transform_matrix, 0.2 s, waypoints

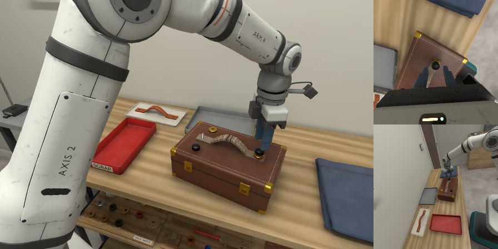R 577 -175 971, -1 0 -100, -79 -61 1, 38. Camera 58 -292 1355, 68 48 -56, 56 -83 -1
matrix: 0.608 -0.794 -0.012 0.577 -0.794 -0.608 -0.002 -0.175 -0.006 0.011 -1.000 0.971; gripper: 0.038

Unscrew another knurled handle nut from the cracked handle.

matrix: 0.609 -0.793 -0.012 0.578 -0.793 -0.609 -0.003 -0.175 -0.005 0.011 -1.000 0.965
